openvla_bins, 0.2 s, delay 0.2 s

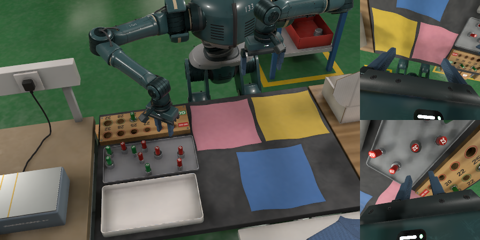R -55 38 1368, 7 69 72, -86 -33 40, 40. L 272 -173 1234, 7 70 71, -99 16 -5, 110. Base. Camera 1097, -7 -69 -72

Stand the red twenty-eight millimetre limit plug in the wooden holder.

142 141 122 128 128 128 93 128 128 128 128 128 128 255 128 128 128
